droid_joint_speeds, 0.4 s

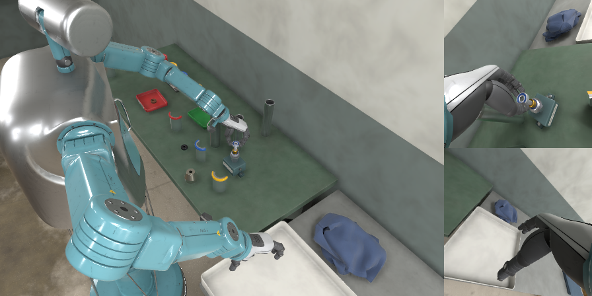R joints -1 117 -38 125 35 -17 78, 345 -450 1135, 0 0 -100, 100 0 0, 96, tips 15 -12 123, 21 106 124, 4 106 125. L joints 58 25 -83 85 29 -57 58, 520 77 1002, 0 0 -100, -97 25 0, 23, tips 15 -25 125, 24 -63 125, 6 -64 125. Torso joints 511. Base. Camera 102 -810 1974, 26 65 -72, 93 -35 2

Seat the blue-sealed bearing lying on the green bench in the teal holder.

[0.00, 0.00, 0.00, 0.00, 0.00, 0.00, 0.00, 0.00, 0.000, 0.000, 0.000, 0.000, 0.000, 0.000, 0.000, 0.000, 0.000, -0.04, -0.03, -0.01, -0.07, -0.04, 0.06, 0.00, 0.91, 0.000, 0.000, 0.000, 0.000, 0.000, 0.000, 0.000, 0.000, 0.000, 0.000, 0.000, 0.000, 0.000]
